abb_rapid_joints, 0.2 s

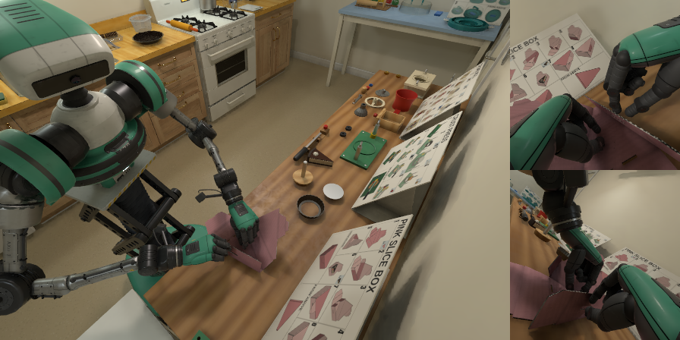R joints 3 44 -24 119 37 -18 -1, 483 -102 924, 54 35 -77, 60 48 64, 0, tips 15 37 124, 16 57 125, 6 44 75, -10 40 66, -22 39 60. L joints 32 22 -47 100 29 -46 21, 518 -51 899, 18 -34 -92, -80 49 -34, 0, tips 15 -37 124, 16 -57 125, 6 -44 74, -10 -40 66, -22 -39 59. Torso joints 303. Base. Camera 712 -394 1658, -27 64 -72, 93 36 -2
T_ROB_R: MoveAbsJ [2.6,43.8,-24.4,118.7,36.8,-17.6,-1.1], vmax, fine, tool0;
T_ROB_R: g_MoveTo 0.0;
T_ROB_R: Set_thumb [15.2,36.6,124.5];
T_ROB_R: Set_index [16.0,56.7,125.2];
T_ROB_R: Set_middle [6.3,43.7,74.5];
T_ROB_R: Set_ring [-9.9,40.4,66.0];
T_ROB_R: Set_little [-21.6,39.3,59.7];
T_ROB_L: MoveAbsJ [32.4,21.9,-46.5,99.9,28.9,-46.1,21.1], vmax, fine, tool0;
T_ROB_L: g_MoveTo 0.0;
T_ROB_L: Set_thumb [14.7,-36.5,123.9];
T_ROB_L: Set_index [16.1,-57.2,125.1];
T_ROB_L: Set_middle [6.2,-43.7,74.4];
T_ROB_L: Set_ring [-9.8,-40.2,65.9];
T_ROB_L: Set_little [-21.5,-39.1,59.4];
Set_torso [303.0];
Set_base [0.0,0.0,0.0];

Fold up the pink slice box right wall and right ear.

T_ROB_R: MoveAbsJ [0.2,34.3,-22.2,118.9,28.1,-22.2,2.2], vmax, fine, tool0;
T_ROB_R: Set_index [15.1,59.8,125.9];
T_ROB_R: Set_middle [6.3,43.6,74.5];
T_ROB_R: Set_ring [-10.0,40.6,66.2];
T_ROB_R: Set_little [-21.4,39.3,59.8];
T_ROB_L: MoveAbsJ [32.1,21.9,-46.8,99.2,28.9,-45.9,20.9], vmax, fine, tool0;
T_ROB_L: g_MoveTo 16.3;
T_ROB_L: Set_thumb [13.7,-19.4,126.9];
T_ROB_L: Set_index [15.5,-57.1,125.3];
T_ROB_L: Set_middle [6.7,-43.5,74.0];
T_ROB_L: Set_ring [-10.4,-40.3,66.1];
T_ROB_L: Set_little [-21.2,-39.1,59.5];
Set_torso [301.3];
Set_base [-0.2,-0.1,0.0];
